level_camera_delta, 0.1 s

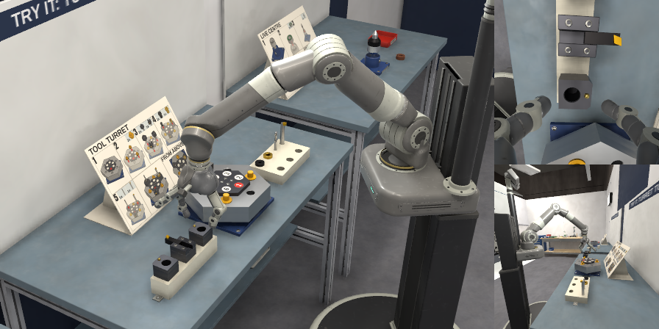R -131 1196 1638, -3 100 2, -87 -3 50, 67, tips 0 -47 176, 30 124 157, 0 44 178, -30 124 157. Base. Camera 2133, 0 53 85, 100 -1 0

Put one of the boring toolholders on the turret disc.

R500504501500500500501t500500500i500501500m500500500r500500500 B500500500
